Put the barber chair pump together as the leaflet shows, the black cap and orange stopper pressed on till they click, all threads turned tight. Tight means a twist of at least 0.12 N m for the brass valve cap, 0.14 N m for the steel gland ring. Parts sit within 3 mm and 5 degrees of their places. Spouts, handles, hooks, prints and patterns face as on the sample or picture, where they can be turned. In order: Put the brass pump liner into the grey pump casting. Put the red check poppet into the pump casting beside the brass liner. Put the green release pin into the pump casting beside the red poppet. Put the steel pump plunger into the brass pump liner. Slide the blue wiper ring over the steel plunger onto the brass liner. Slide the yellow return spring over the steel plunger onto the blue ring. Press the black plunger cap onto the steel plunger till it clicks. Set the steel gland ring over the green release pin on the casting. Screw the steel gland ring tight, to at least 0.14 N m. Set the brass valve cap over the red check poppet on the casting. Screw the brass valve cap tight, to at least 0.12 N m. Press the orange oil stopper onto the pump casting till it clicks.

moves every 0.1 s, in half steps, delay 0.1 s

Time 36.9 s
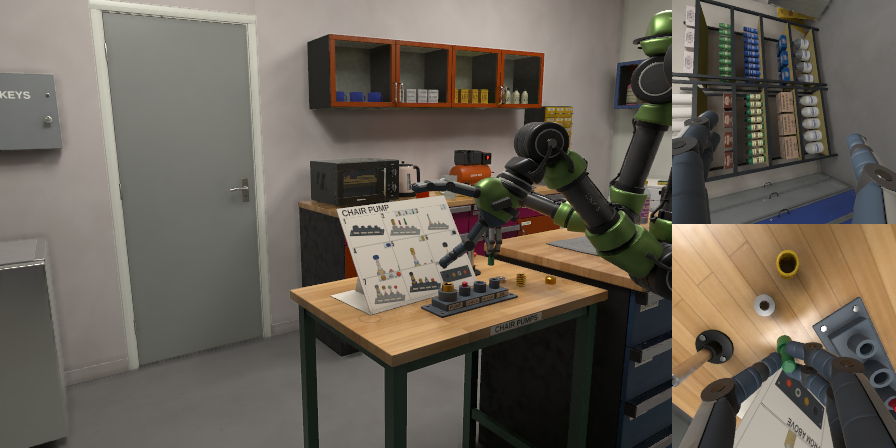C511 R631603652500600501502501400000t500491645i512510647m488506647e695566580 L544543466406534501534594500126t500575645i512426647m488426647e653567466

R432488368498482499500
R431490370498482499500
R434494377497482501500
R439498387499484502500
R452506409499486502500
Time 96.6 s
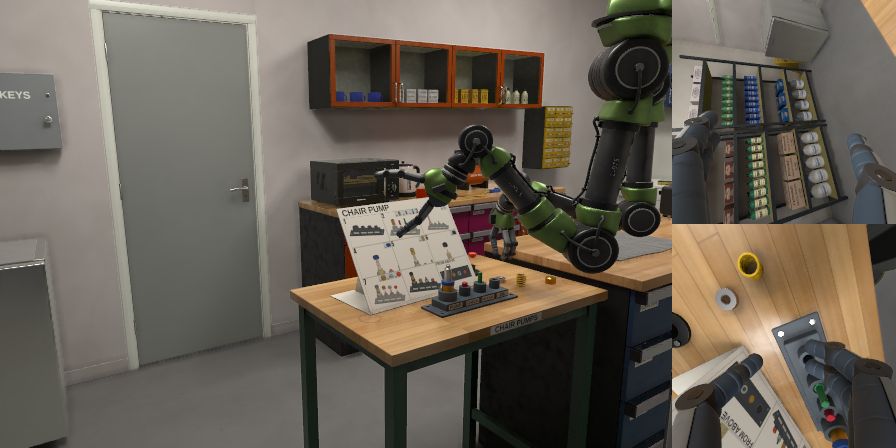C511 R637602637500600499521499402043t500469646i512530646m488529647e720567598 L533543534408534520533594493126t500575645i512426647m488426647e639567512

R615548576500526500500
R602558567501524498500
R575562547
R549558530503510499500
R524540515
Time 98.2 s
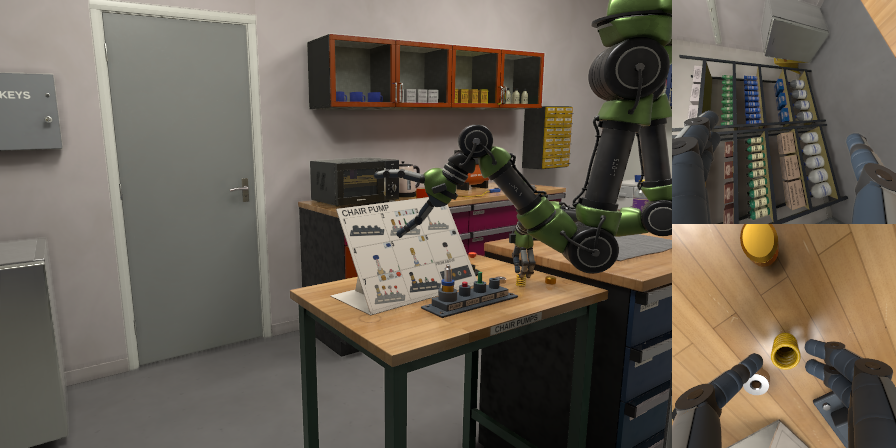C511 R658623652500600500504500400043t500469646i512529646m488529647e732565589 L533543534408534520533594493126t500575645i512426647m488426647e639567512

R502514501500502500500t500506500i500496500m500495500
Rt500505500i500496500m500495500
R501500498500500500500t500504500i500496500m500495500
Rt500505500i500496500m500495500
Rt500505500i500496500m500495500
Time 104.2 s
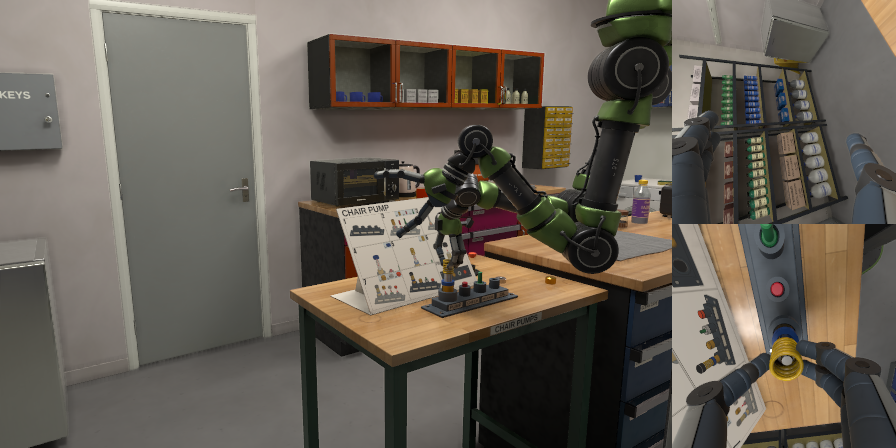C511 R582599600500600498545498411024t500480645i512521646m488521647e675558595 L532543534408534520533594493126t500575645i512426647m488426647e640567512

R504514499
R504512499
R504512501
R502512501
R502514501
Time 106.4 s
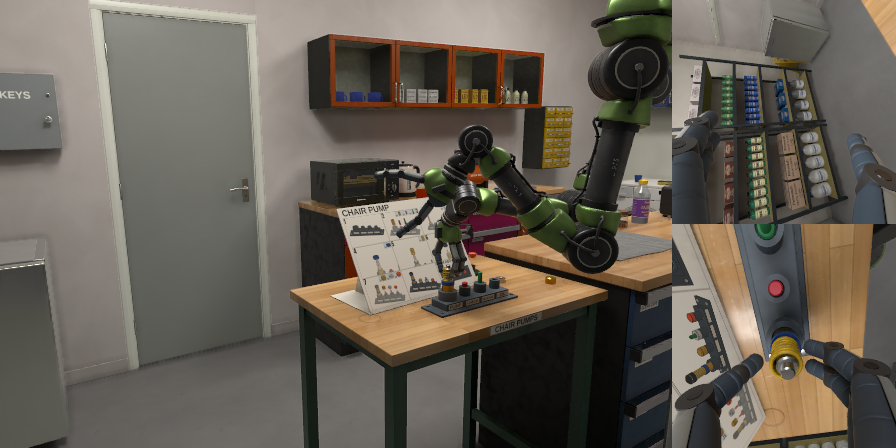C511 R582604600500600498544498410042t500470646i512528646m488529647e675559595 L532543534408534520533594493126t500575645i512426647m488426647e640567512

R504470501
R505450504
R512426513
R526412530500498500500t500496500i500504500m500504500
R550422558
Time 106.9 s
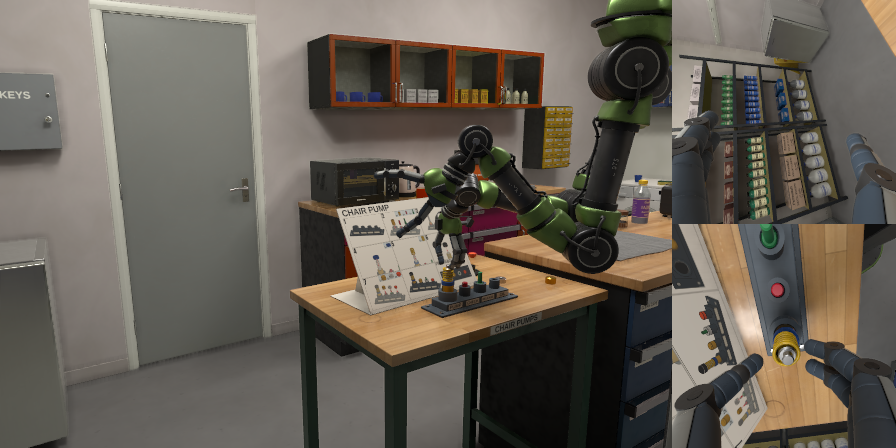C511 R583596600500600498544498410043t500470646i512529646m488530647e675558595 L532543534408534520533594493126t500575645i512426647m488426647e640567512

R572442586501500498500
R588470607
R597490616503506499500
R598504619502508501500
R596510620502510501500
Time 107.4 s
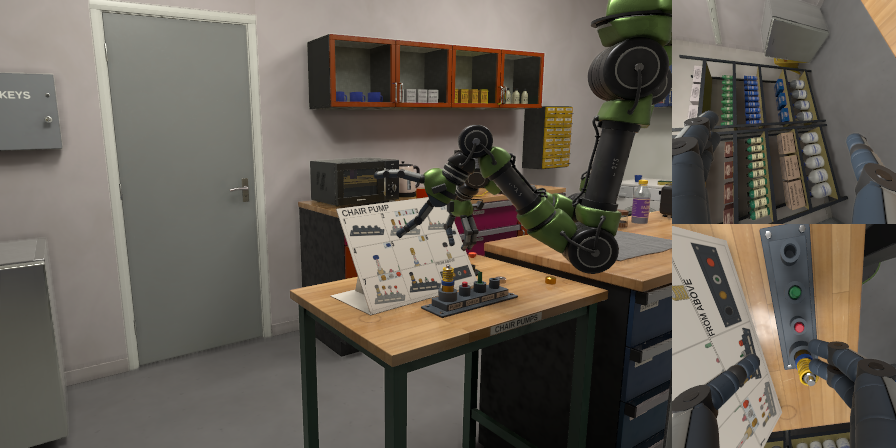C511 R596588618500600498543498410050t500466645i512533646m488533647e683562600 L532543534408534520533594493126t500575645i512426647m488426647e640567512

R593514623502510501500
R588516626503512499500
R580516629503512499500
R574516634501514498500
R564516639500514500500
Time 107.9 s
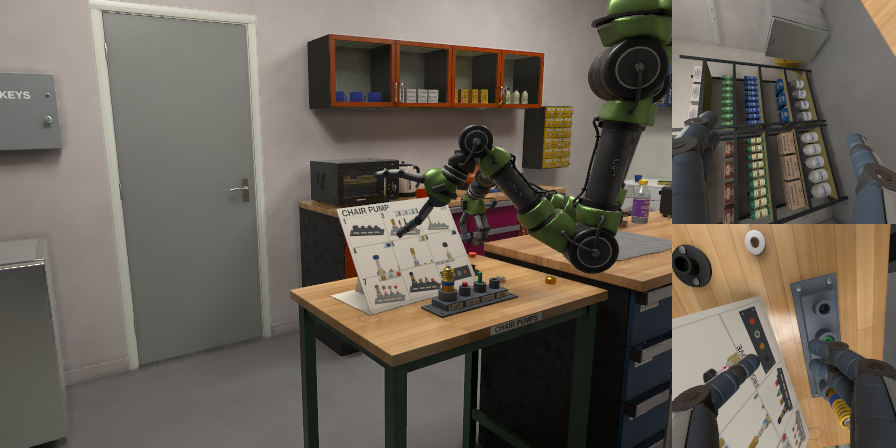C511 R613590642500600499537499407050t500466645i512533646m488533647e696565604 L533543534408534520533594493126t500575645i512426647m488426647e639567512

R554518642502514501500
R543518644502512501500
R534516647502510501500
R525516648503508499500
R515516651
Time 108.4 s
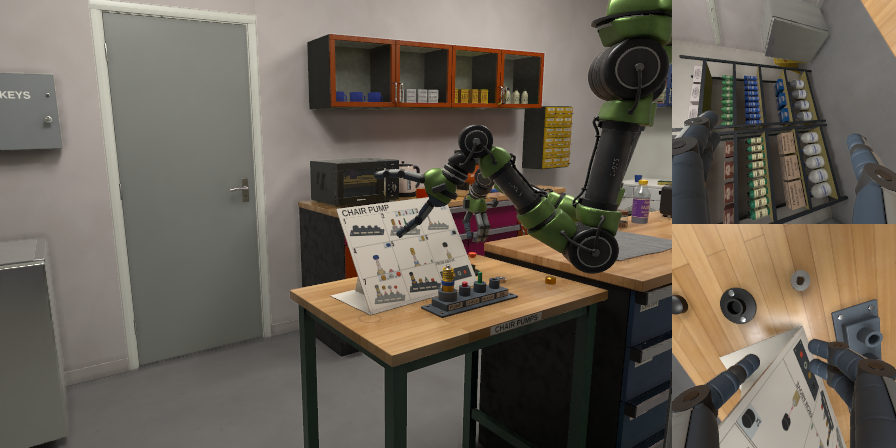C511 R622594669500600498529498404050t500466645i512533646m488533647e698565610 L533543534408534520533594493126t500575645i512426647m488426647e639567512

R507516651
R499518650502500501500
R495522649502498501500
R493530648502496501500
R493546642504494501500
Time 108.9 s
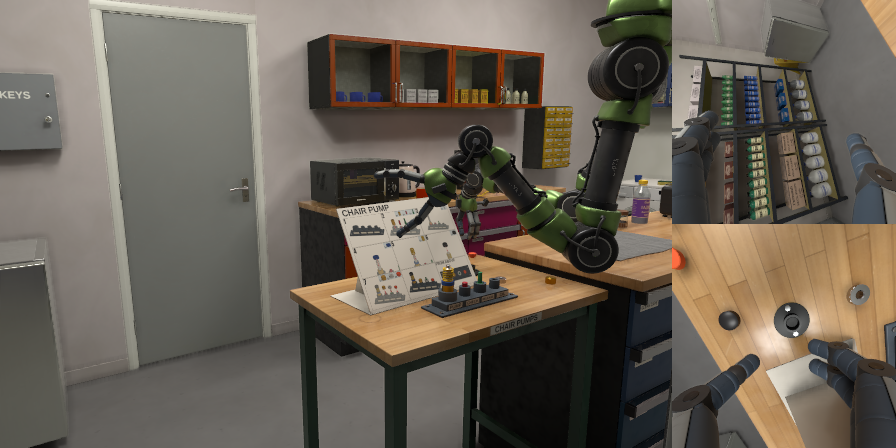C511 R622598698500600498528498404050t500466645i512533646m488533647e690561623 L533543534408534520533594493126t500575645i512426647m488426647e640567512

R493564631504492501500
R495584606504488501500
R498594580502486501500
R498590548502486501500
R500574525502490501500
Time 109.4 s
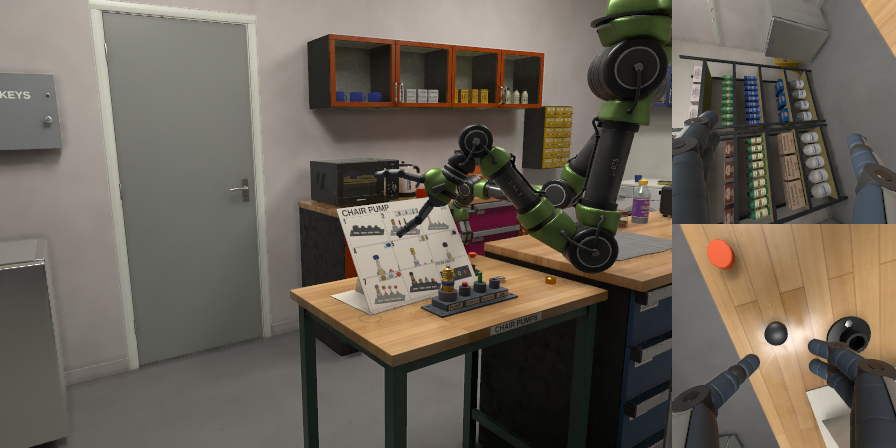C511 R621612721501600499534499406050t500466645i512533646m488533647e683553637 L533543534408534520533594493126t500575645i512426647m488426647e640567512

R499548508
R499526502502496501500
R501508498
R501502498
hold
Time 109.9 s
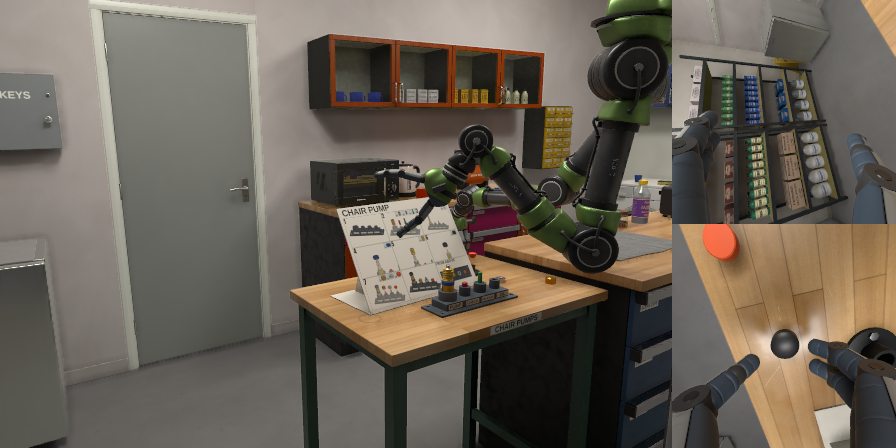C511 R621620723501600500538500407050t500466645i512533646m488533647e681551640 L533543534408534520533594493126t500575645i512426647m488426647e640567512

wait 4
R501496496
hold
hold
R501498498
hold
hold
R501510498
R500524500
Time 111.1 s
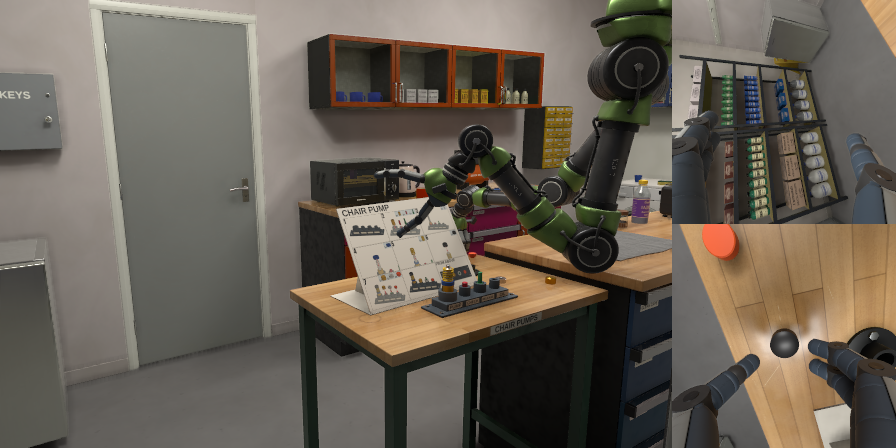C511 R620620723500600500538500408050t500466645i512533646m488533647e681551640 L533543534408534520533594493126t500575645i512426647m488426647e640567512

R501542498
R501552498499500502500
R503552499
R503544499t500504500i500496500m500495500
R503528499502502501500t500512500i500488500m500487500
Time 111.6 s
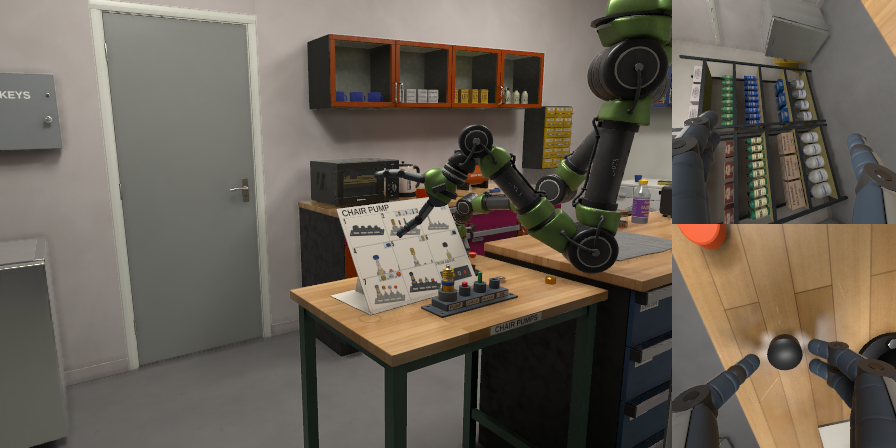C511 R620628723500600499538500408050t500466645i512533646m488533647e680550642 L533543534408534520533594493126t500575645i512426647m488426647e640567512

Rt500512500
R501504498t500512500i500488500m500488500
R501500498500502500500t500505498i500497499m500495498
Rt500516493i500489496m500487495
Rt500526487i500481492m500480491
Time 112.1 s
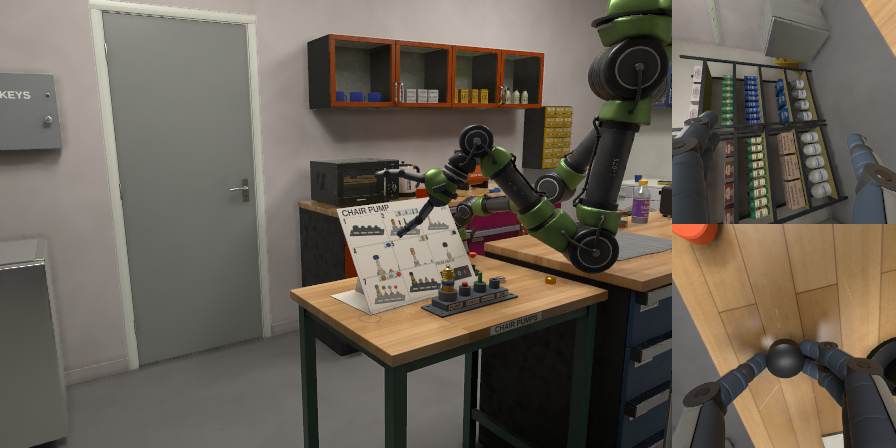C511 R620631723500600500537500407032t500475646i512524647m488524647e679549643 L533543534408534520533594493126t500575645i512426647m488426647e640567512

Rt500528487i500479492m500478492
Rt500527488i500477491m500476491
hold
R503494497
R503486497
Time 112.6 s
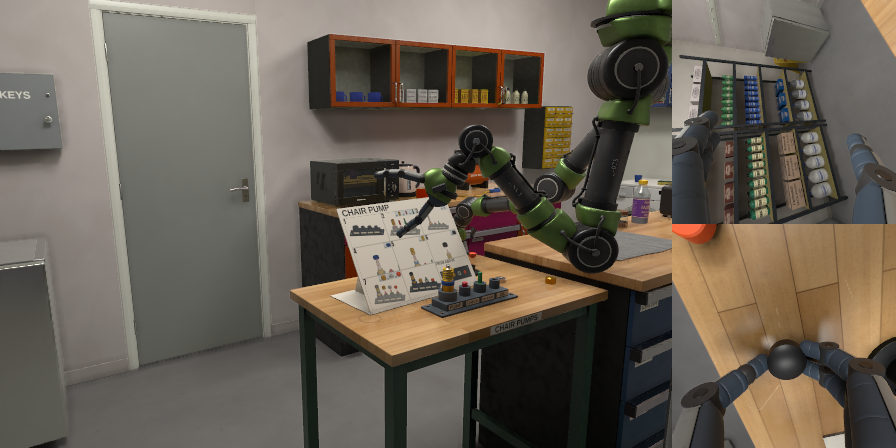C511 R620631723500600500537500407029t500478644i512524646m488524646e679549643 L533543534408534520533594493126t500575645i512426647m488426647e640567512

R503468497500502500500
R501448496500506500500
R501420490500510500500
R503396480500514500500
R506380460500516500500
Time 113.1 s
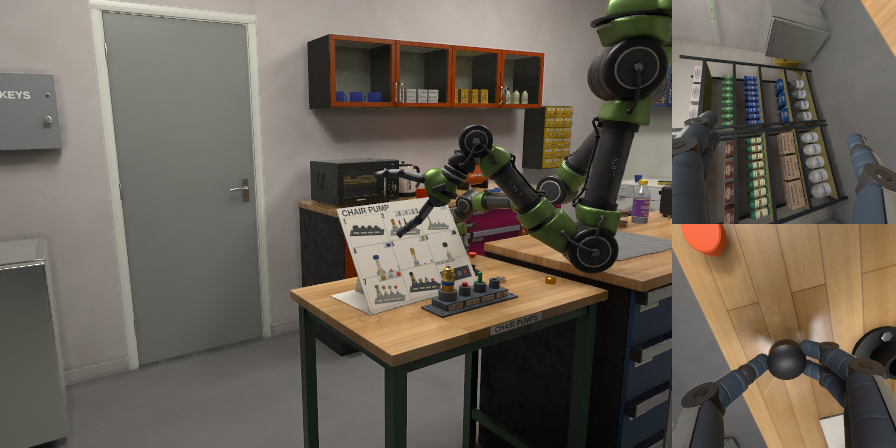C511 R620623722500600500534500406029t500478644i512524646m488524646e681551641 L533543534408534520533594493126t500575645i512426647m488426647e640567512

R506376439500516500500
R509388412500516500500
R510404391500514500500
R510428372
R511448360498508499500
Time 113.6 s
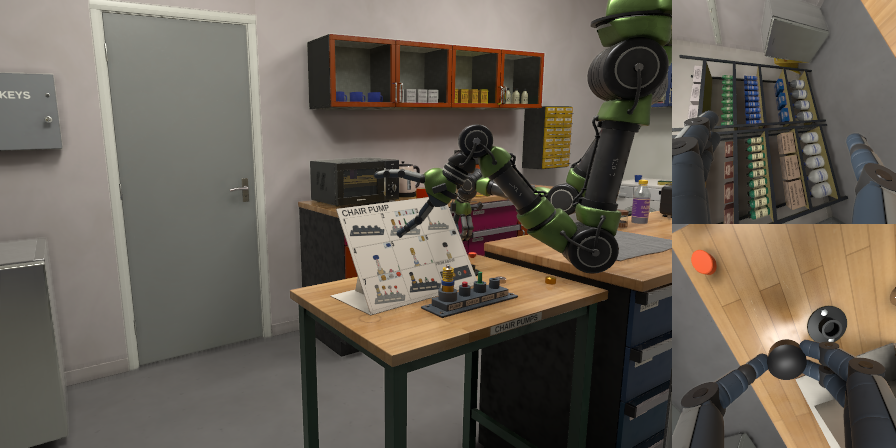C511 R621602709499600501524501403029t500478644i512524646m488524646e685557631 L533543534408534520533594493126t500575645i512426647m488426647e640567512

R511468352
R510480349
R506488348
R500490348498498499500
R491490349498496499500
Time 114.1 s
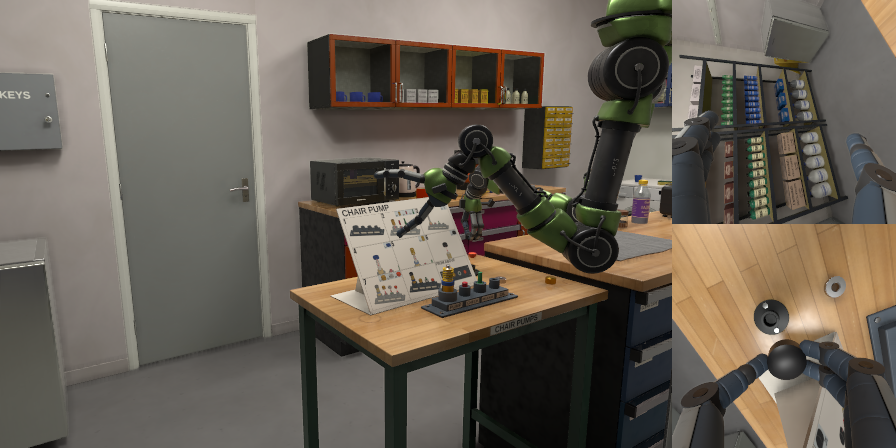C511 R623596681499600501521501402029t500478644i512524646m488524646e693563616 L533543534408534520533594493126t500575645i512426647m488426647e640567512

R482490350498492499500
R471490352500490500500t500525489i500476491
R461490355500488500500
R452490358498488499500
R444490362498486499500
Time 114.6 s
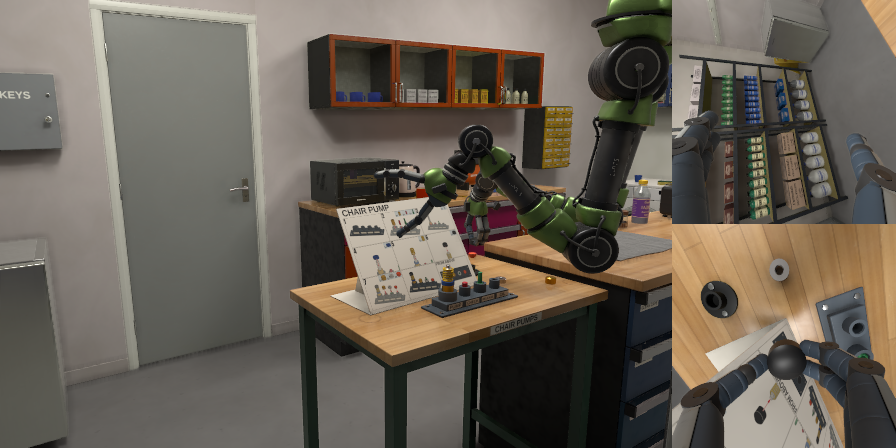C511 R618594653500600501527501404029t500478644i512524646m488524646e699566606 L533543534408534520533594493126t500575645i512426647m488426647e639567512

R434490367498486499500
R426490371497488501500
R419490374497490501500
R416490377499490502500
R413490379500492500500
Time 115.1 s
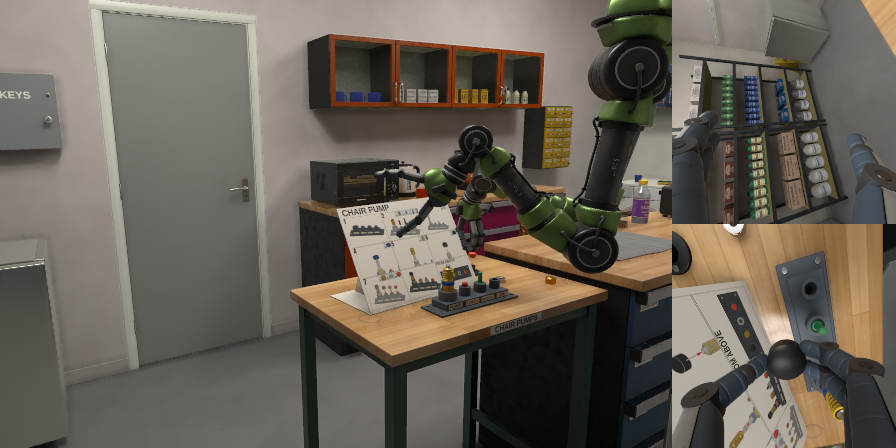C511 R604592627500600500534500406029t500478644i512524646m488524646e693565603 L532543534408534520533594493126t500575645i512426647m488426647e639567512

R412492381500492500500
R415494386
R422498397
R438504415
R454510437
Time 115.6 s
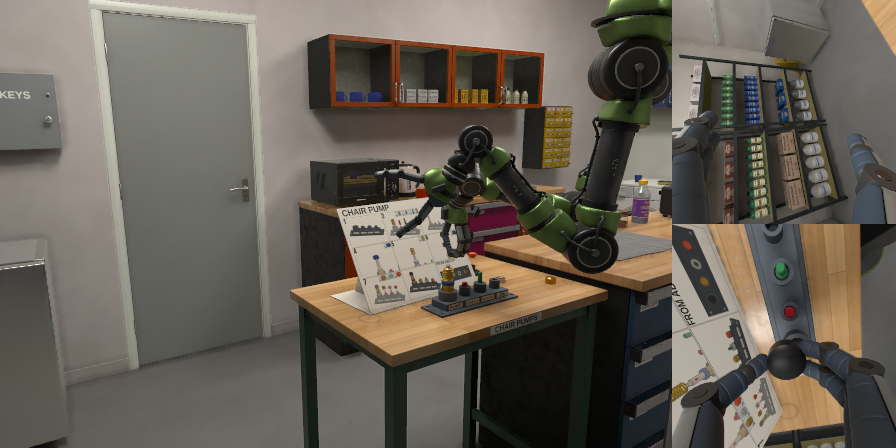C511 R587592606500600501538501408029t500478644i512524646m488524646e678560597 L532543534408534520533594493126t500575645i512426647m488426647e640567512

R475510464
R489506482
hold
hold
hold
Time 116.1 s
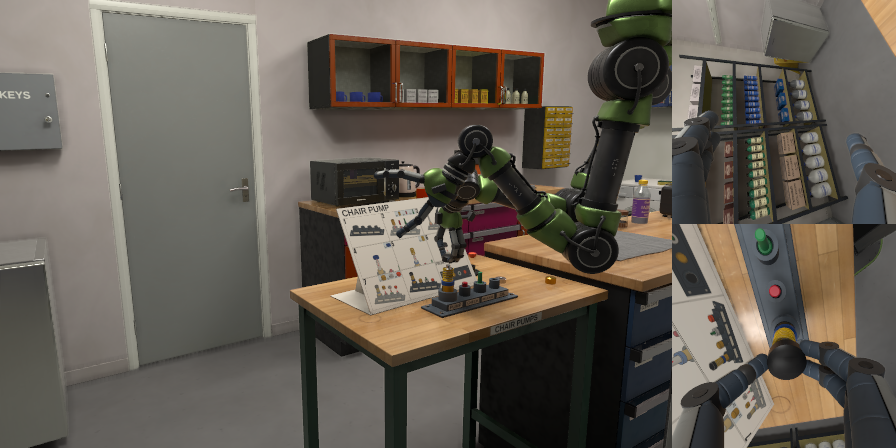C511 R583593599500600500538500408029t500478644i512524646m488524646e673557594 L532543534408534520533594493126t500575645i512426647m488426647e640567512

R502498501
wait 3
R503498503
hold
Rt500525490i500476490m500475491
hold
hold
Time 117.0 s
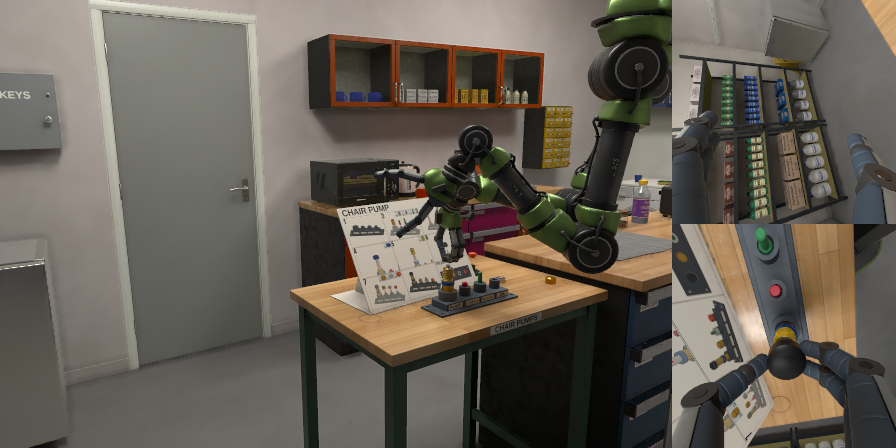C511 R582593599500600500538500408029t500478644i512524646m488524646e673557594 L532543534408534520533594493126t500575645i512426647m488426647e640567512

R504500501498500499500
R504504501497500497500
R503508503496500494500
R503512503494500494500
R501512503494500494500
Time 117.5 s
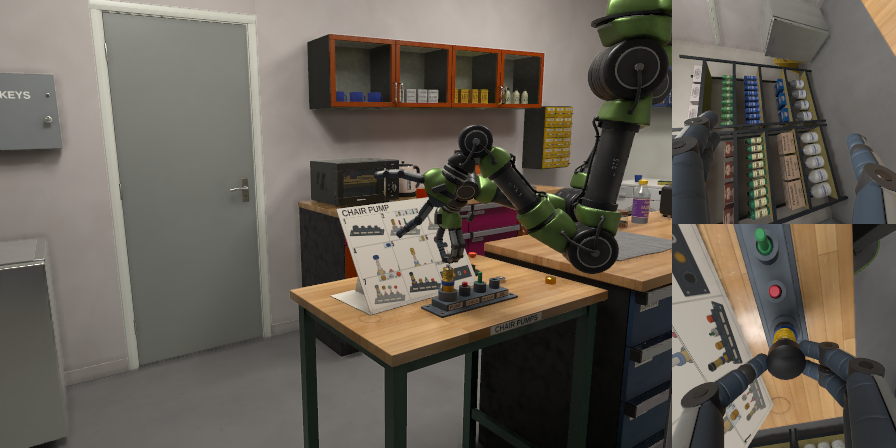C511 R582594600501600499538499408029t500477644i512523646m488523646e672557594 L532543534408534520533594493126t500575645i512426647m488426647e640567512

R504514501
R504512501499500497500
R504512499
R503512499
R503514499
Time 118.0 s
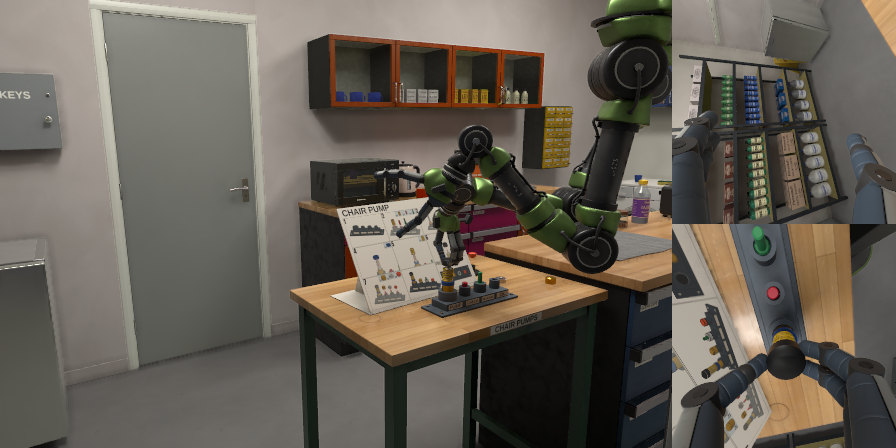C511 R582596600504600497538495408029t500477644i512523646m488523646e671557595 L532543534408534520533594493126t500575645i512426647m488426647e640567512

R502514501
R504514501
R504512501
R506514502
R506516502
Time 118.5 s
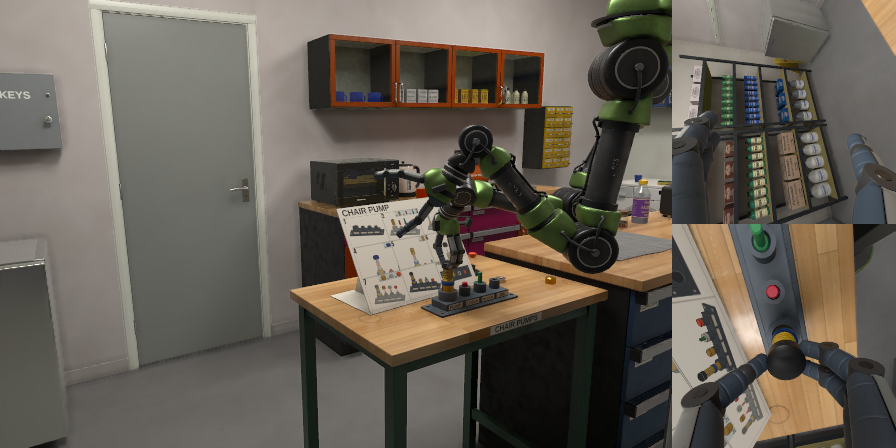C511 R582598600504600497538496408029t500477644i512523646m488523646e671557595 L532543534408534520533594493126t500575645i512426647m488426647e640567512

hold
hold
hold
R504518501t500528488i500475490m500474490
R506522502i500474490
R506524502
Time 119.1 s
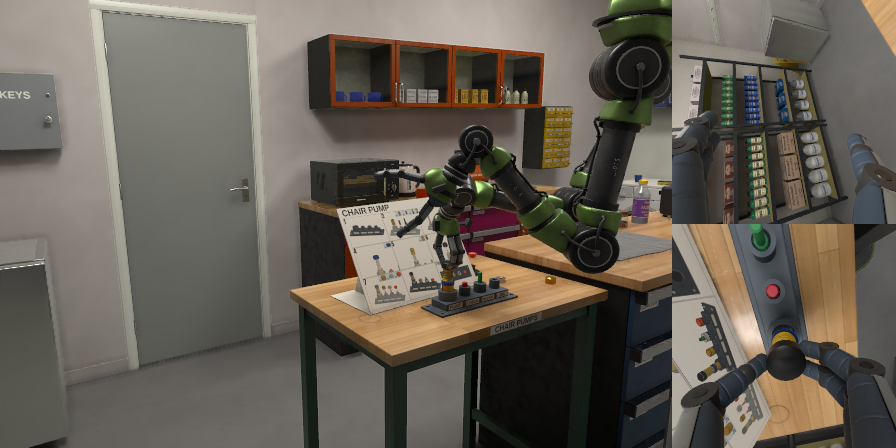C511 R582599600504600497538496408029t500477644i512523645m488523646e671557595 L533543534408534520533594493126t500575645i512426647m488426647e639567512

R506526502t500531485i500476491
hold
hold
hold
hold
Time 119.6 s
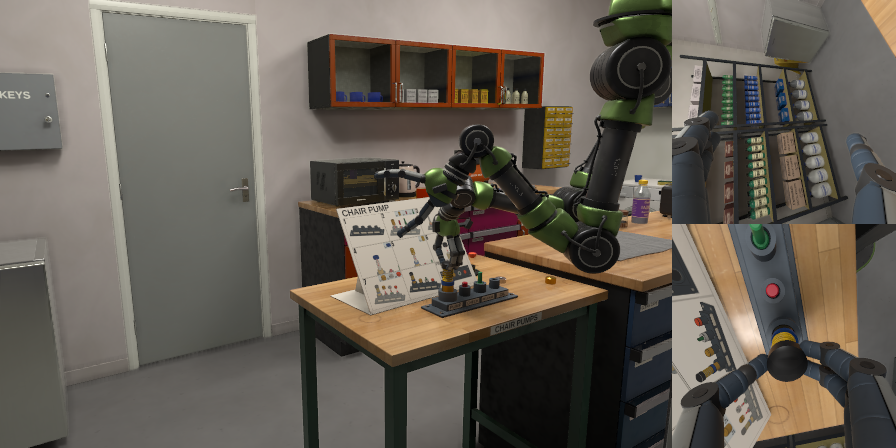C511 R582599600503600497538496408028t500479643i512524645m488524646e671557595 L533543534408534520533594493126t500575645i512426647m488426647e639567512

R506510502501502498500t500515495i500487497m500486497
R508500501t500499500i500499500m500499500
R506496500t500498500i500501500m500501500
Rt500497500i500502500m500502500
R506498502500502500500t500497500i500503500m500503500
R506498500t500494501i500506500m500506500
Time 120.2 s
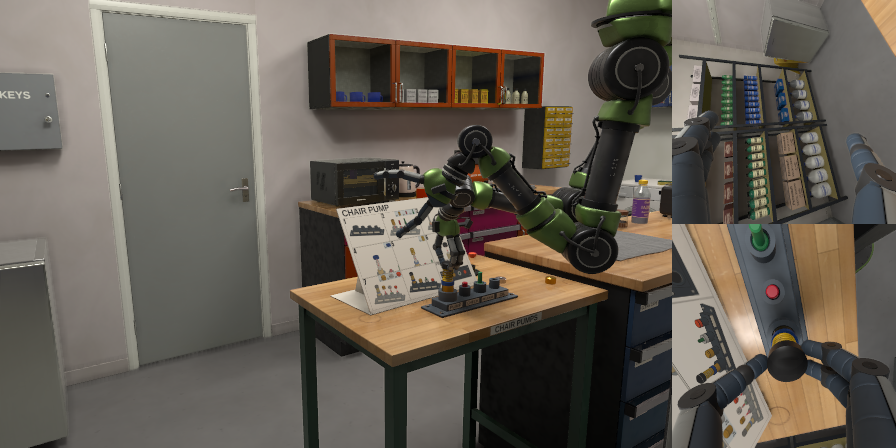C511 R582599600504600497537495407034t500476643i512526646m488526646e671557595 L532543534408534520534594493126t500575645i512426647m488426647e639567512

Rt500492501i500507500m500506500
Rt500494502i500504501
Rt500496501
hold
R502496501
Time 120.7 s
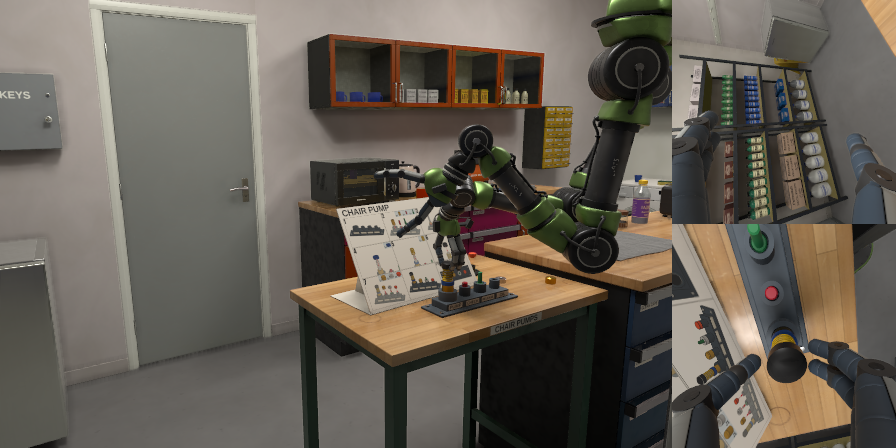C511 R583599600504600497537495407049t500467645i512533647m488533646e672557595 L532543534408534520533594493126t500575645i512426647m488426647e639567512

R502492501t500499500
R504480501
R504460501
R523454508502496501500
R555462519502490501500
R592486534502486501500m500499500
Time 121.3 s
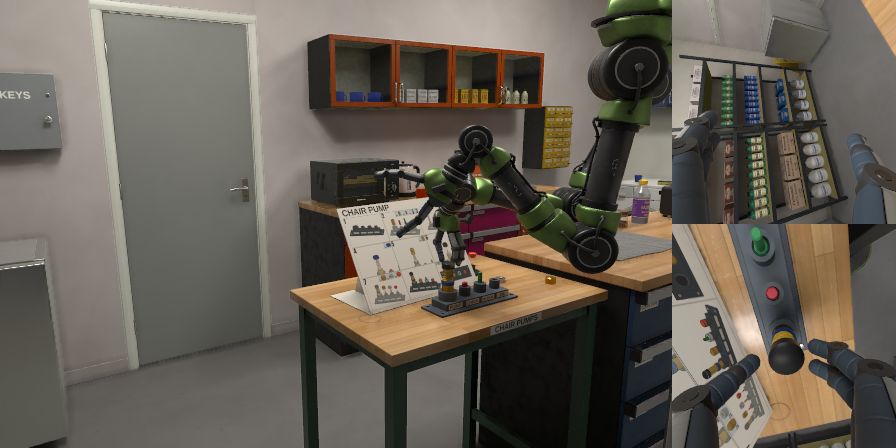C511 R583595600504600497537495407049t500466645i512533647m488533646e671557595 L532543534408534520533594493126t500575645i512426647m488426647e640567512

R619510548501484503500
R629528562501484503500
R628540576501488503500
R620544588
R611548600
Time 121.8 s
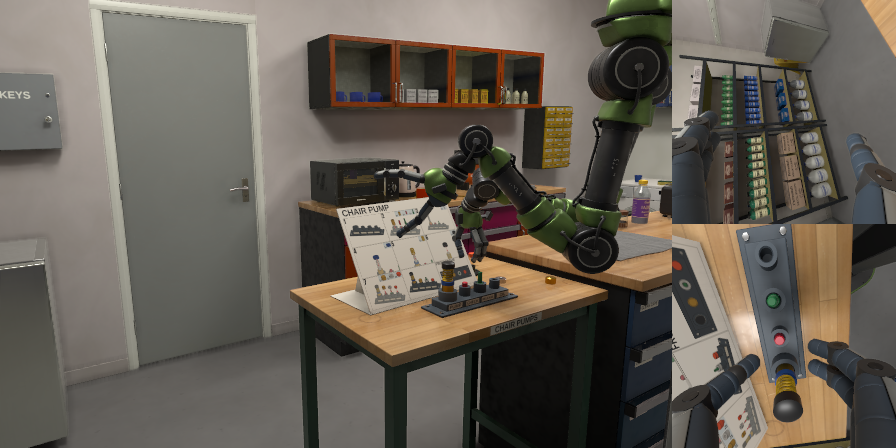C511 R603596609503600498546497411049t500466645i512533647m488532646e692565599 L533543534408534520533594493126t500575645i512426647m488426647e640567512

R602548608502500501500
R596548614502502501500
R593548617501506503500
R590546620503508503500
R587548621503510503500
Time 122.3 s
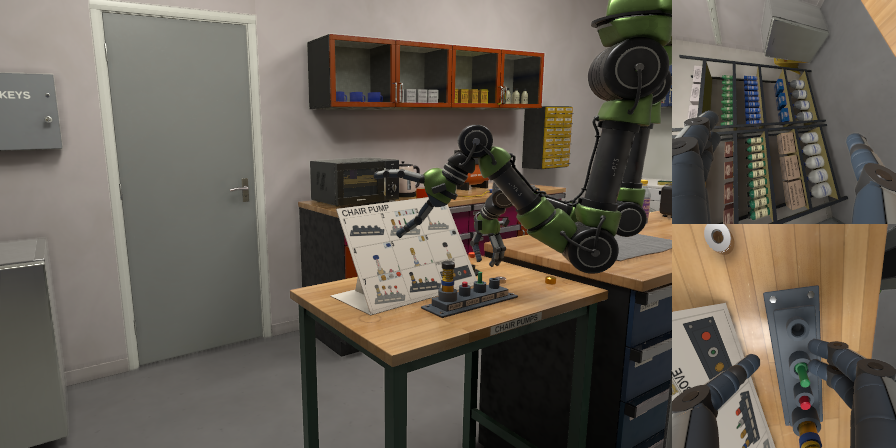C511 R622605630502600498546497411049t500466645i512533647m488532646e712567600 L532543534408534520533594493126t500575645i512426647m488426647e639567512

R585548621504510501500
R581550619504510501500
R577550614502510501500
R566550597
R552544575502506501500
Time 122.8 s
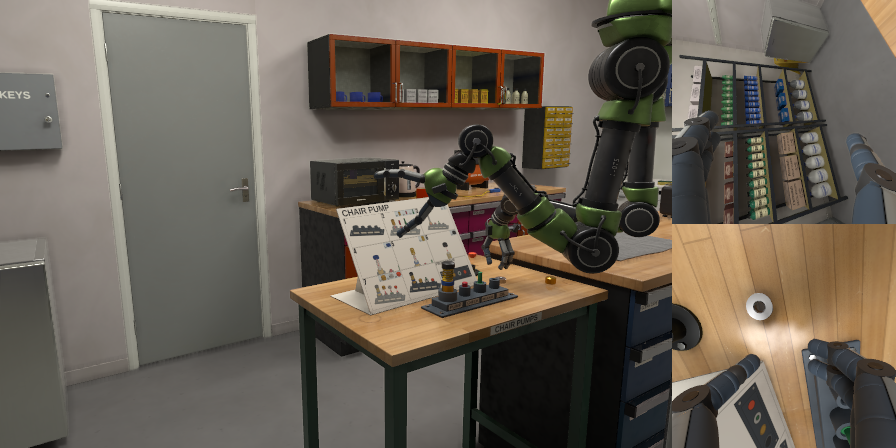C511 R638615653501600499540499409049t500466645i512533647m488532646e720567597 L533543534408534520533594493126t500575645i512426647m488426647e639567512

R534534548
R521520526
R509510510502500501500
hold
hold
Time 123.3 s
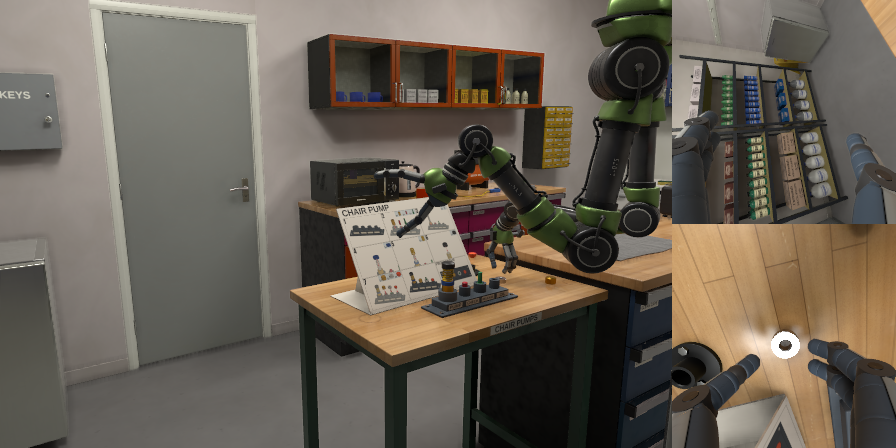C511 R644621663500600499538499408049t500466645i512533647m488532646e720567595 L533543534408534520533594493126t500575645i512426647m488426647e639567512

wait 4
R501500498
hold
hold
hold
R503520499
R503540499
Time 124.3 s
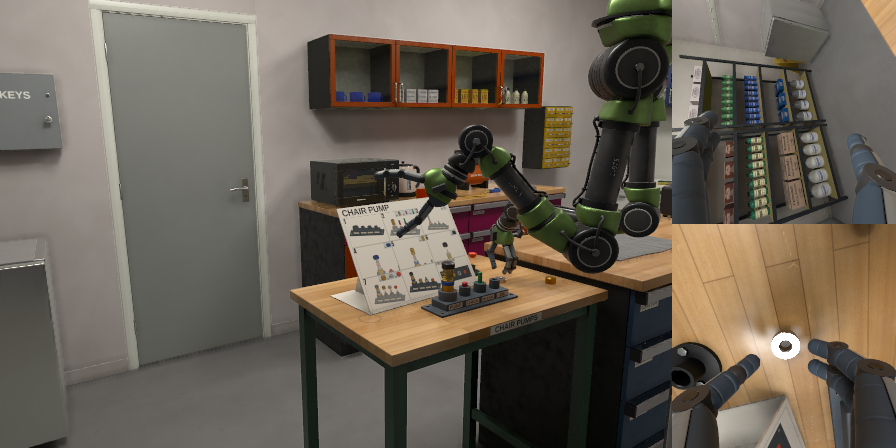C511 R644622663500600500538500408049t500466645i512533647m488532646e720567595 L533543534408534520533594493126t500575645i512426647m488426647e639567512

R503554499
R503556499t500504500i500496500m500496500
R503540499501502503500t500511500i500488500m500489500
Rt500512500i500488500m500489500
Rt500511500i500488500m500489500
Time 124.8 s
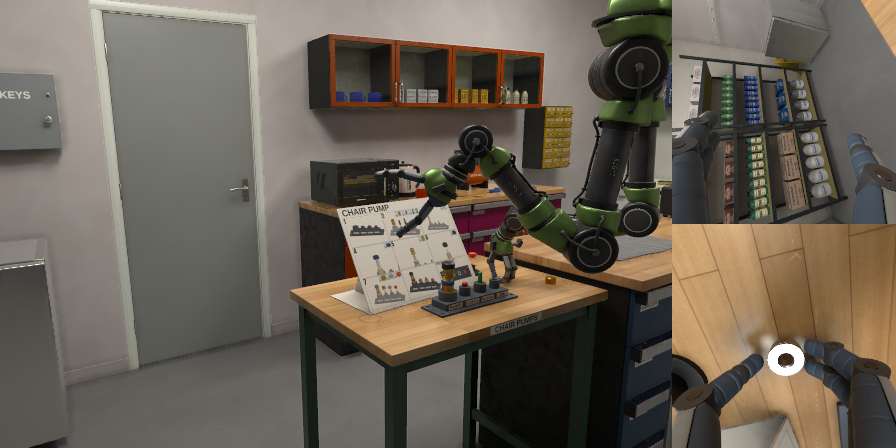C511 R644631663500600500538500407037t500473645i512526647m488526646e720567596 L533543534408534520533594493126t500575645i512426647m488426647e639567512

Rt500501500i500499500m500501500
Rt500508497i500493498m500495498
Rt500517492i500487495m500488495
Rt500521490i500483494m500484494
Rt500519492
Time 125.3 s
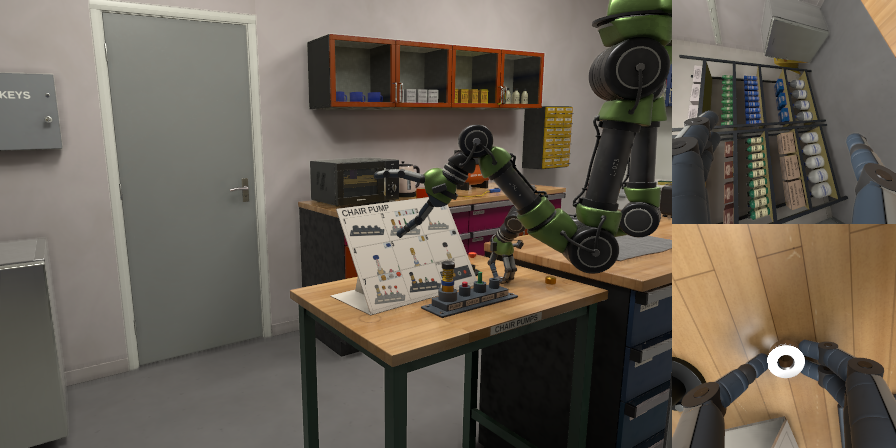C511 R644631663500600500537500407028t500478644i512523646m488523646e721567595 L532543534408534520533594493126t500575645i512426647m488426647e639567512

Rt500520493i500481494m500482495
R502496501m500482494
R502488501500500500500
R501468498500498500500
R499446496500494500500
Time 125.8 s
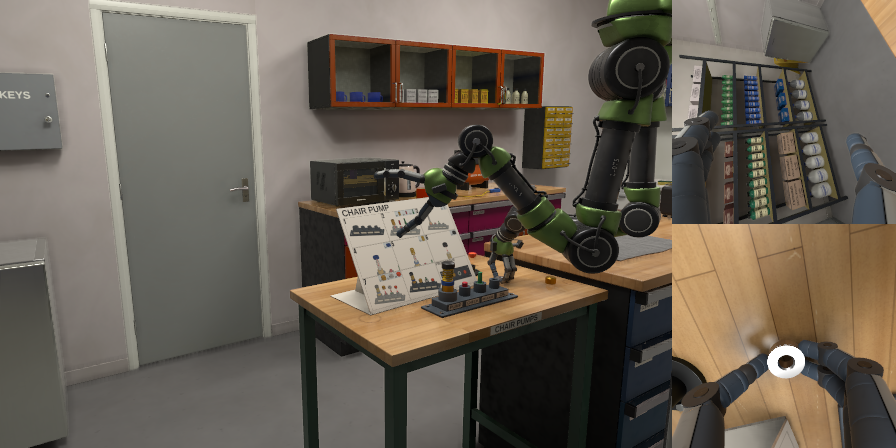C511 R644630663500600500537500407027t500478644i512523646m488522646e721567595 L533543534408534520533594493126t500575645i512426647m488426647e639567512

R493416485500488500500
R483394471500478500500
R467386448500468500500
R453394429500458500500
R442416412500452500500
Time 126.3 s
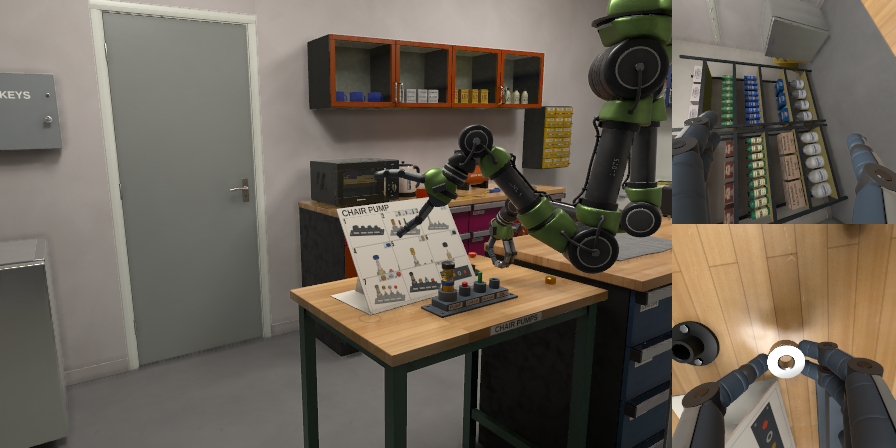C511 R641614658500600500548500412027t500478644i512523646m488522646e721567595 L533543534408534520533594493126t500575645i512426647m488426647e639567512

R434438403500448500500
R430458395500446500500
R427474392500446500500
R426484390498446499500
R424490389497448501500
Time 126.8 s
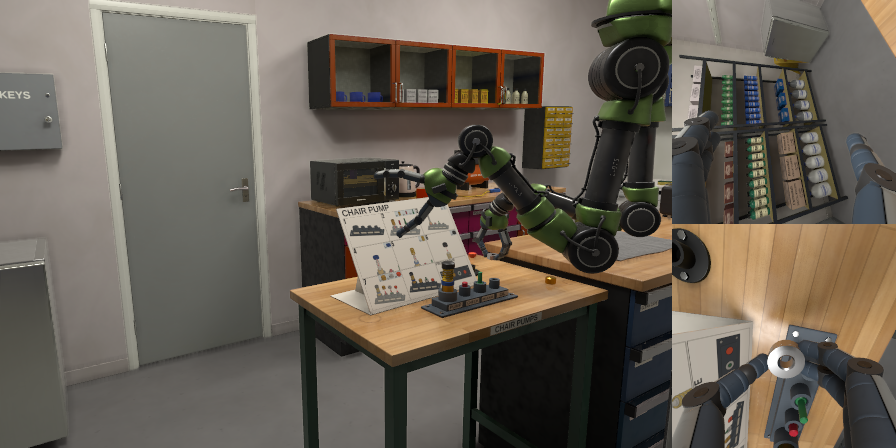C511 R628603639500600501575501434027t500478644i512523646m488522646e720567597 L532543534408534520533594493126t500575645i512426647m488426647e639567512

R426496390497448501500
R429500395497452501500
R440506411499460502500
R454512431499470502500
R473510457499480502500
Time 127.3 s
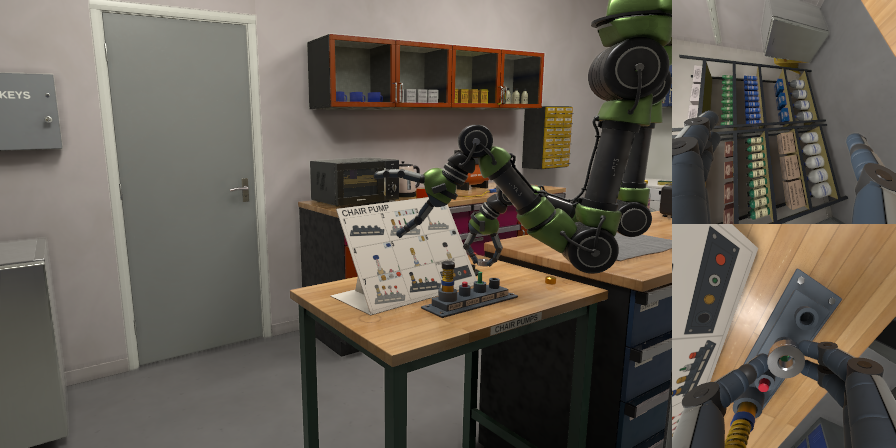C511 R614603620500600501592500461027t500478644i512523646m488522646e714567600 L532543534408534520533594493126t500575645i512426647m488426647e639567512

hold
hold
hold
R503500499
hold
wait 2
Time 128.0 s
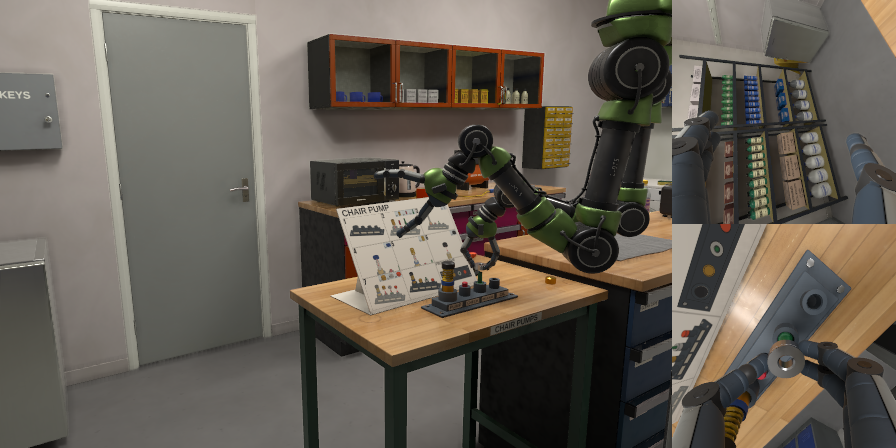C511 R611605616499600500594501467027t500478644i512523646m488522646e712567600 L533543534408534520533594493126t500575645i512426647m488426647e639567512

R502500501499500497500
R502504501
R502508501498500495500
R502510501496500494500
R502512501
R502512501
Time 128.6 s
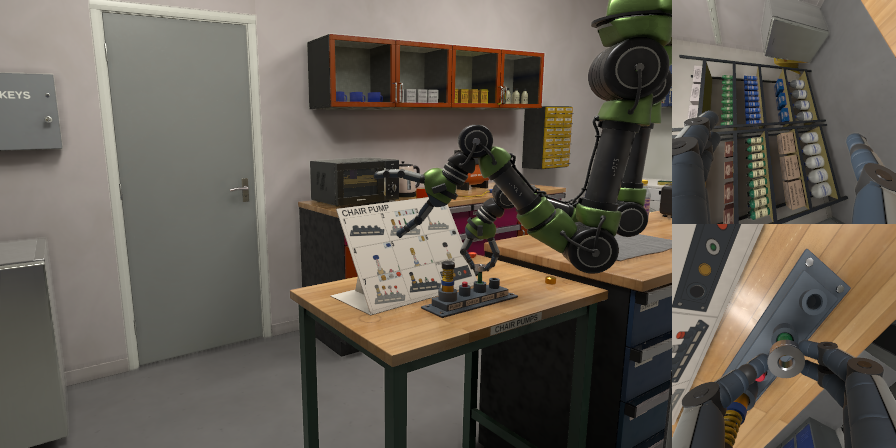C511 R611606616502600499594498467027t500478644i512523646m488522646e711567600 L532543534408534520533594493126t500575645i512426647m488426647e639567512

R502512501
R503514499
R504514499
R504514499
R502514501
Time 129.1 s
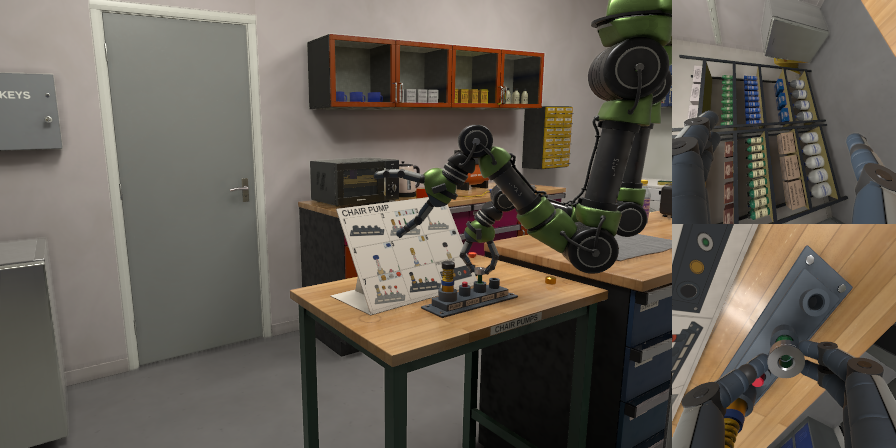C511 R611609616503600498594497467027t500478644i512523646m488522646e711567600 L532543534408534520533594493126t500575645i512426647m488426647e639567512

R502514501
R502514501
R503514499
R503514499
R503512499
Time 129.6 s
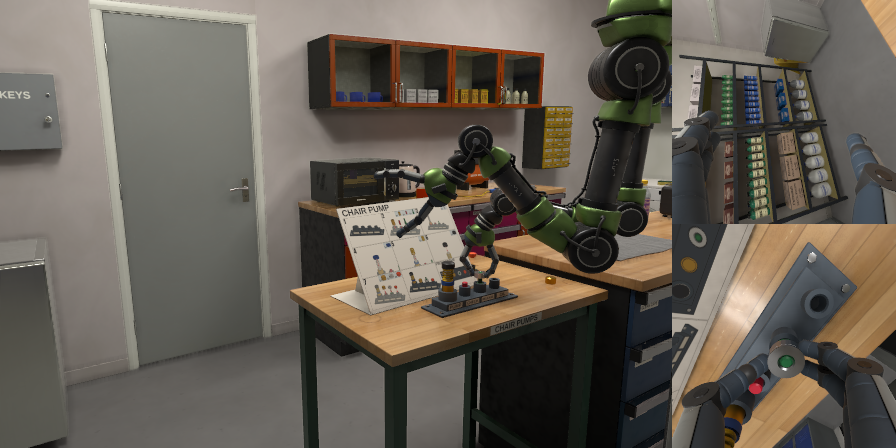C511 R611612616503600498594497467027t500478644i512523646m488522646e711567600 L532543534408534520533594493126t500575645i512426647m488426647e639567512

R503512499
R502514501
R502512501
hold
R503502499500500500500
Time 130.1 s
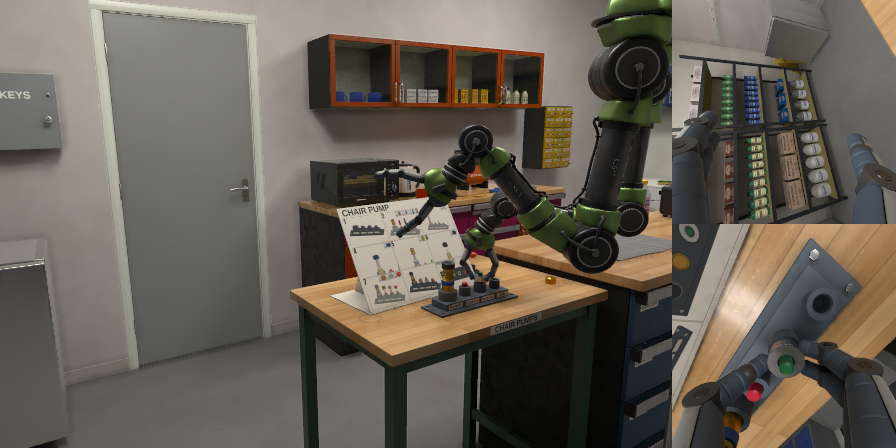C511 R611614616503600498594497467027t500478644i512523646m488522646e712567600 L532543534408534520533594493126t500575645i512426647m488426647e639567512

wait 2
R503500499503502503500t500524491i500478492m500478492
R503500499504510506500t500525489i500477491m500478491
R504500499504548506500m500477491
R504500499503590503500
R504500499502624501500
